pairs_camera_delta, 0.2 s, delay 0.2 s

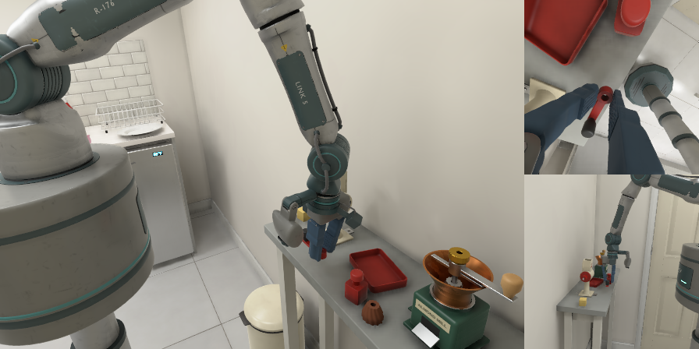R 125 179 734, -1 86 51, -83 28 -49, 22. Camera 520, -8 -92 -39

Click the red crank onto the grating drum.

position x=-4 y=-17 z=+3 rotation rx=-2.6 ry=+0.4 rz=-0.4 grip=-22
